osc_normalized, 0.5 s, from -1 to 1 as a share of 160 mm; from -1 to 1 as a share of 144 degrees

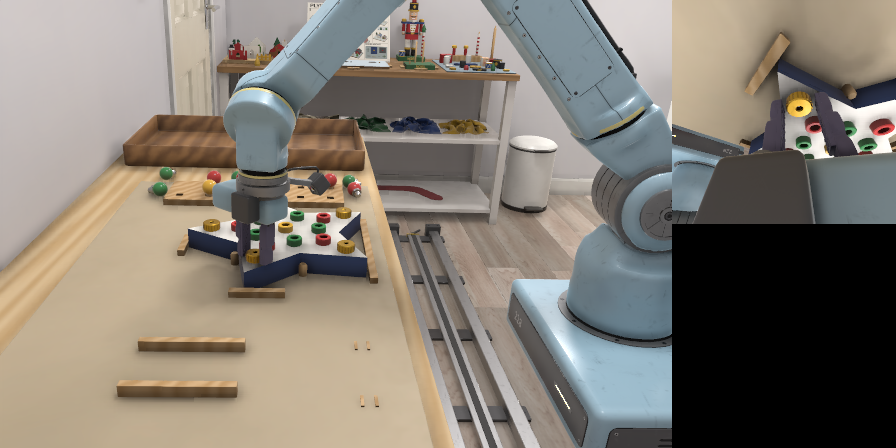R 562 -16 823, 1 1 -100, 77 -64 0, 31. Base. Camera 497 737 1181, -4 -92 -38, -100 3 3

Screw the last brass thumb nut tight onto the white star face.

[0.001, -0.075, 0.001, -0.007, -0.001, 0.345, 0.15, 0.000, 0.000, 0.000]
